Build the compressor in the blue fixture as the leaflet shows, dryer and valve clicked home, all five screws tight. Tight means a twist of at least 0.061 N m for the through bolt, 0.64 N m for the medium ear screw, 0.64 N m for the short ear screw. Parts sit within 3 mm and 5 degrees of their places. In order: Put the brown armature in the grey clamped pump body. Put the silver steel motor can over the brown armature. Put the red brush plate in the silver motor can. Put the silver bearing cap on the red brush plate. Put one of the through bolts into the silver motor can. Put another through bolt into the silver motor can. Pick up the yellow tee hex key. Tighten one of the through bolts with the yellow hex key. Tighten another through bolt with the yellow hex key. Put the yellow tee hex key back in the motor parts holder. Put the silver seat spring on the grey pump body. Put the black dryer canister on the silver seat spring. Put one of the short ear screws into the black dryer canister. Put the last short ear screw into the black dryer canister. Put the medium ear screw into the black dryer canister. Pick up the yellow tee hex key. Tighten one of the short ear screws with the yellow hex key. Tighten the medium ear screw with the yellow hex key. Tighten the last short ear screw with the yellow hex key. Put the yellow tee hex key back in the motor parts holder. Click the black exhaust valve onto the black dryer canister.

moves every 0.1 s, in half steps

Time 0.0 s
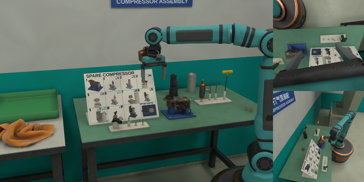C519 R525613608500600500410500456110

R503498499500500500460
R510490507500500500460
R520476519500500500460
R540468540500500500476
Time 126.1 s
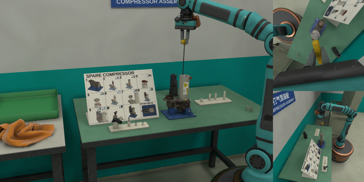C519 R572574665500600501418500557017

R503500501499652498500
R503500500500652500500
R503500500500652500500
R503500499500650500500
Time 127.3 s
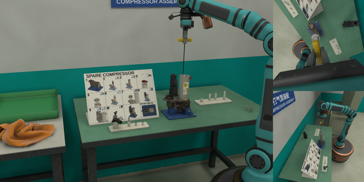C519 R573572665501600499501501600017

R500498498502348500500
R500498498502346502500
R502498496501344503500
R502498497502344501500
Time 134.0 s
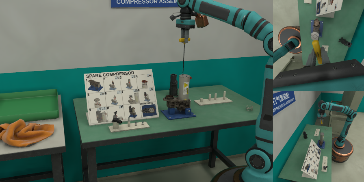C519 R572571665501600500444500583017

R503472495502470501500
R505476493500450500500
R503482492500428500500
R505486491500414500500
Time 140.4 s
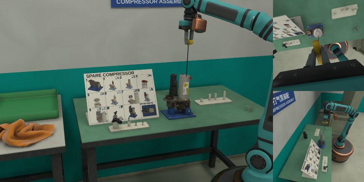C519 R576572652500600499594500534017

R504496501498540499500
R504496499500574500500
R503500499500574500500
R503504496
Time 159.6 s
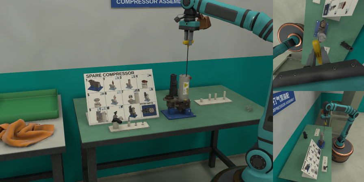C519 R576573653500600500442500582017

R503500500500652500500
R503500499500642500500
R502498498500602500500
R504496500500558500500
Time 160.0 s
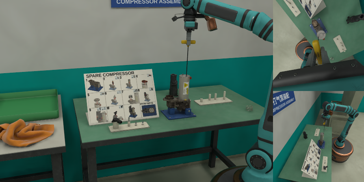C519 R576573653501600500514500599017

R502490500
R502486500500498500500
R501486498500454500500
R501488498500408500500
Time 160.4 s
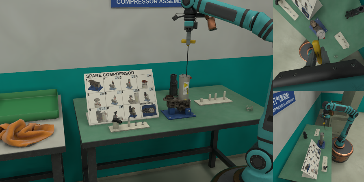C519 R576572653501600499522501598017

R500494498500372500500
R500496498502356500500
R500498498502352500500
R501498496502350501500
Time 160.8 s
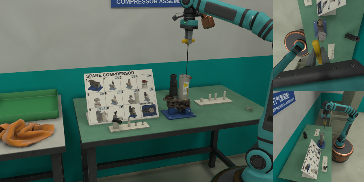C519 R576572653501600500450501587017

R502498497500348500500
R503498497500348500500
R503496498500348500500
R501496497501348502500
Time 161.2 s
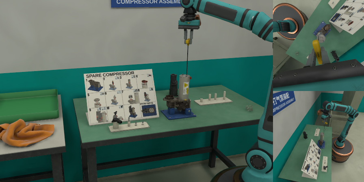C519 R576572653501600500403501524017

R501496498500348502500
R502498498500348502500
R505498497500350500500
R503498497500350500500
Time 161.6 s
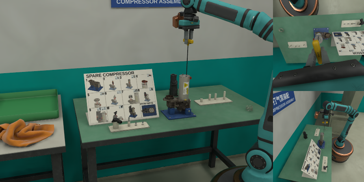C519 R576572653500600501411501455017

R504498498500350500500
R504498499499348501500
R503498498498348501500
R504496498498348501500
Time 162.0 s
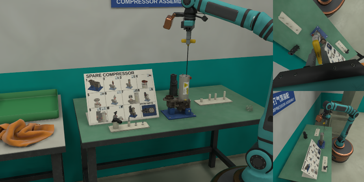C519 R576572652500600501481501402017

R504496497500348500500
R504496500500348500500
R504498499500348500500
R503498499500348500500
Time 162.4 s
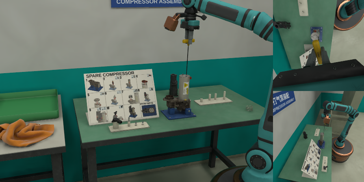C519 R576572652499600500558501418017

R503498500500348500500
R503498500500348500500
R503498501499350498500
R502500499499350498500
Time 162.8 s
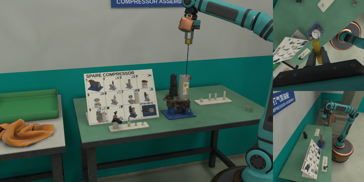C519 R576572653499600499599501486017

R502500500500382498500
R502498498500424500500
R502498499
hold
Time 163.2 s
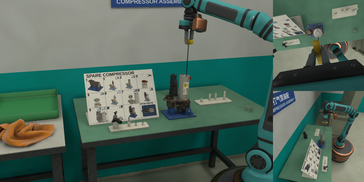C519 R576572653500600499593501536017

hold
hold
R501504498
R501508498
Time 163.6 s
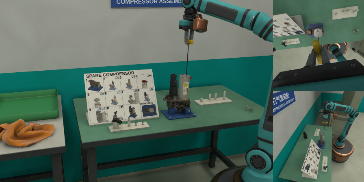C519 R576572653500600499593501538017

R503510499
hold
R503502499
hold
R501500498
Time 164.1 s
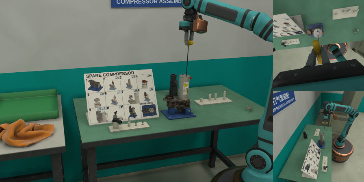C519 R576573653500600499593501538017

hold
R501500498500506500500
R503500499500544500500
R503500499500588500500
R503500497500626500500
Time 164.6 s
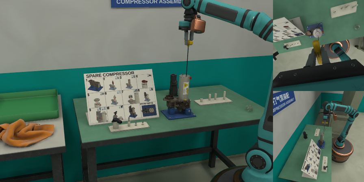C519 R576573653500600499596500529017

R503500497500644500500
R502500496500650500500
R502500498500652500500
R501500497500652500500
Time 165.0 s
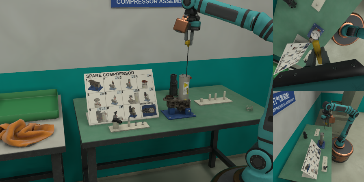C519 R576573653499600499590500456017

R501500497500652500500
R503500497500652500500
R501500498500652500500
R501500498500652500500
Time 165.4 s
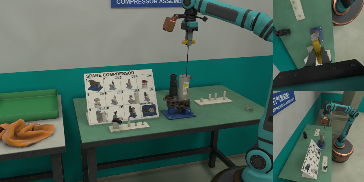C519 R576573653499600500530500405017

R500500498500652500500
R500500498500652500500
R502500498502652500500
R502500499500652500500
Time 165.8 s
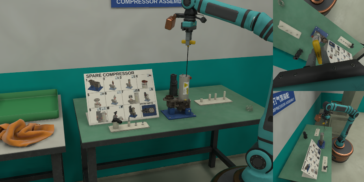C519 R576573653499600500443500418017

R502500499500652500500
R500500500500652500500
R500500500501652498500
R500500500501652498500
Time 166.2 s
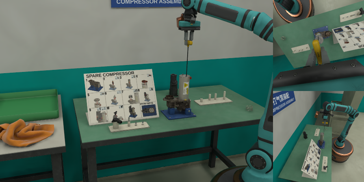C519 R576573653500600501401500484017

R502500500500652498500
R504500500500652500500
R504500501500652500500
R504500500500652500500
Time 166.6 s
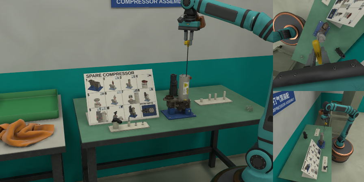C519 R576573653500600501421500561017

R503500500499652498500
R503500500498652499500
R503500499498650499500
R503498499500622500500
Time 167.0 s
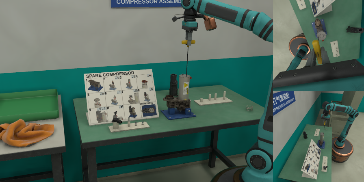C519 R576573653500600500489500599017

R502498498500580500500
R502494498
R502488500
R502486498500476500500
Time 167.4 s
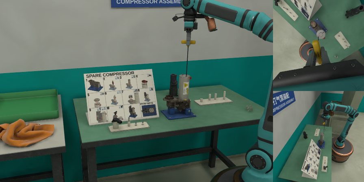C519 R576573653501600499524500597017

R501486498500428500500
R502490498500386500500
R500496498500362500500
R500496498502354500500
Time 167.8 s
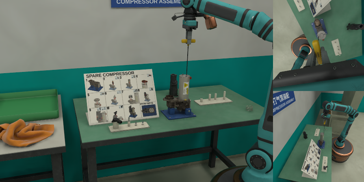C519 R576572653501600499478501597017

R500498498502352500500
R501498498502350501500
R501498498502348501500
R503498497500348500500
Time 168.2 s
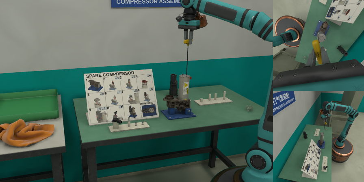C519 R576572653501600500415501552017

R502496496500348500500
R503496497500348500500
R502496498500348502500
R502498498500348502500
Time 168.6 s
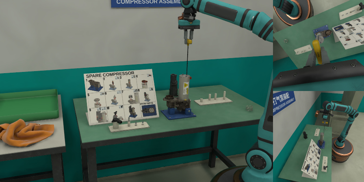C519 R576572653501600501404501474017

R503498497499350502500
R504498497500350500500
R504498498500350500500
R503498497500348500500
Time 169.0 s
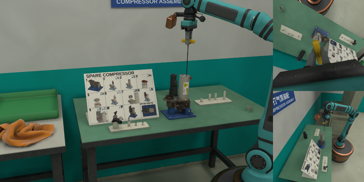C519 R576572652500600501443501418017

R504498498498348501500
R504496499498348501500
R504496500500348500500
R504496498500348500500
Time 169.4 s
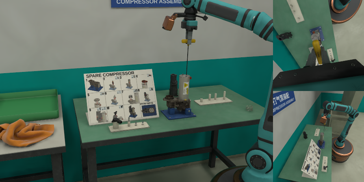C519 R576572652499600500521500402017

R504498499500348500500
R503498499500348500500
R503498500498348499500
R503498500499348498500
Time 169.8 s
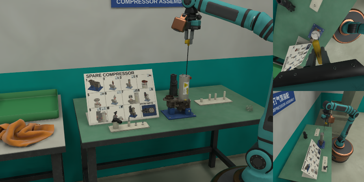C519 R576572653499600500590501457017

R502498499499350498500
R502500500500362500500
R502500500500402500500
hold
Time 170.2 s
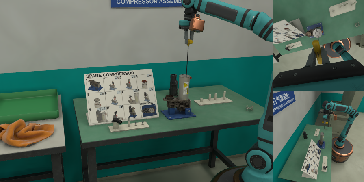C519 R576572653500600499596501529017

R502498499
hold
hold
hold
R501498498
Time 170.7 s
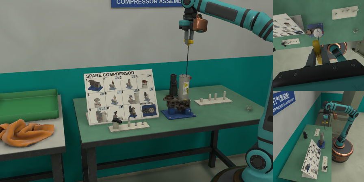C519 R576572653500600499593500537017

R501500498
R501504498
R503508499
R503508499
hold
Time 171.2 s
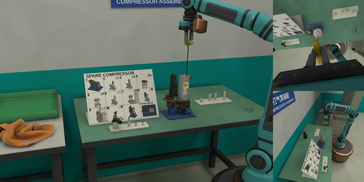C519 R576573653500600499593500537017

hold
hold
R503500499500544500500
R503500497500588500500
R503500497500628500500
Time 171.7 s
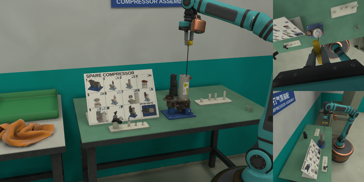C519 R576573653500600499598500522017

R503500497500644500500
R502500498500650500500
R502500498500652500500
R501500497500652500500
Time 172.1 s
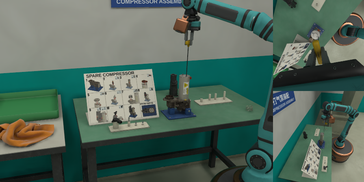C519 R576573653499600499585500447017

R501500497500652500500
R503500497500652500500
R501500498500652500500
R501500498500652500500
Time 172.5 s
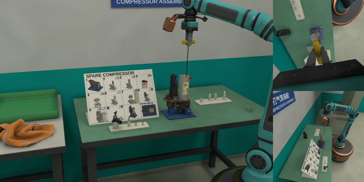C519 R576573653499600500521500402017

R500500498500652498500
R500500498502652498500
R502500498502652500500
R502500499502652499500
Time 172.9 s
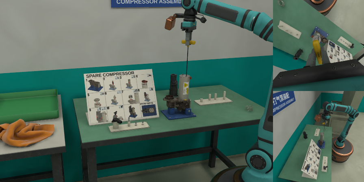C519 R576574653499600500443500418017

R502500499500652500500
R501500501500652500500
R502500501501652498500
R502500501501652498500
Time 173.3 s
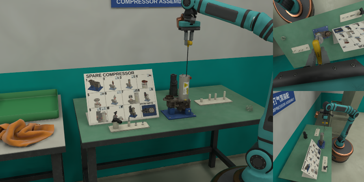C519 R576574653500600501403500474017

R502500500500652498500
R502500500500652498500
R502500500500652500500
R504500498500650500500
